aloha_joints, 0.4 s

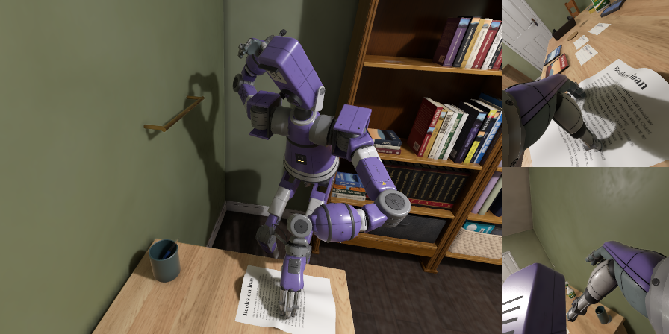R joints 112 132 24 131 133 -69 106, 172 -176 619, 74 58 -34, 67 -65 37, 96, tips 15 -12 123, 21 106 124, 4 106 125, -13 107 122. L joints 95 42 -80 100 30 -77 83, 589 180 13, 1 0 -100, -94 -35 -1, 96, tips 14 9 123, 21 -99 125, 4 -106 124, -13 -98 122. Torso joints 327. Camera 1082 309 752, -76 -41 -51, -50 87 4
[1.651, 0.739, -1.398, 1.744, 0.525, -1.348, 1.457, 1.00, 0.014, 0.009, 0.123, 0.021, -0.099, 0.125, 0.004, -0.106, 0.124, -0.013, -0.098, 0.122, 1.956, 2.303, 0.414, 2.292, 2.314, -1.198, 1.847, 1.00, 0.015, -0.012, 0.123, 0.021, 0.106, 0.124, 0.004, 0.106, 0.125, -0.013, 0.107, 0.122, 0.327]

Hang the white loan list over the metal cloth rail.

[1.649, 0.740, -1.398, 1.739, 0.537, -1.346, 1.451, 0.76, 0.015, 0.002, 0.125, 0.021, -0.080, 0.126, 0.004, -0.088, 0.126, -0.013, -0.078, 0.122, 1.953, 2.303, 0.414, 2.292, 2.313, -1.196, 1.847, 1.00, 0.015, -0.012, 0.123, 0.021, 0.106, 0.124, 0.004, 0.106, 0.125, -0.013, 0.107, 0.122, 0.327]
